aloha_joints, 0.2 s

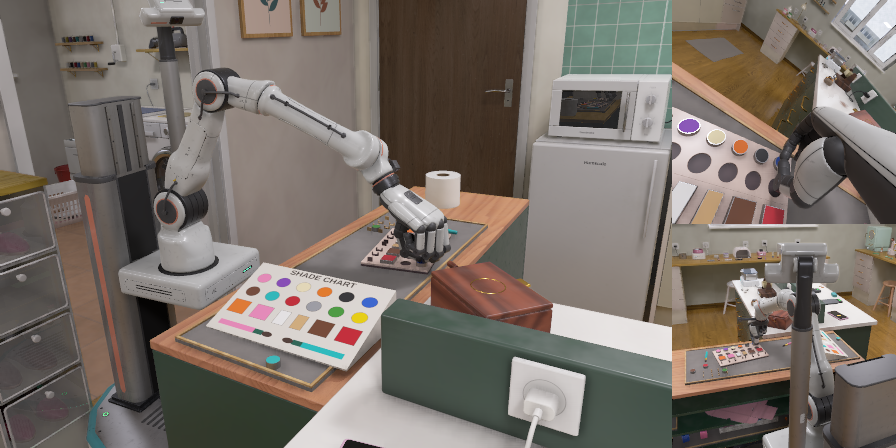R joints -2 21 94 -20 33 9, 749 24 23, 0 1 -100, 99 -13 0, 0, tips 24 56 155, 27 74 156, 9 62 105, -14 57 93, -31 56 84. Torso joints 330. Base. Camera 1099 -1121 535, -42 85 -33, 90 43 -4
[-0.033, 0.371, 1.638, -0.344, 0.577, 0.164, 0.00, 0.024, 0.056, 0.155, 0.027, 0.074, 0.156, 0.009, 0.062, 0.105, -0.014, 0.057, 0.093, -0.031, 0.056, 0.084, 0.330, 0.000, 0.000, 0.000]

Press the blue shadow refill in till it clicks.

[-0.033, 0.384, 1.652, -0.346, 0.552, 0.178, 0.00, 0.025, 0.059, 0.153, 0.028, 0.070, 0.155, 0.009, 0.062, 0.103, -0.014, 0.058, 0.091, -0.030, 0.056, 0.082, 0.329, 0.000, 0.000, 0.000]
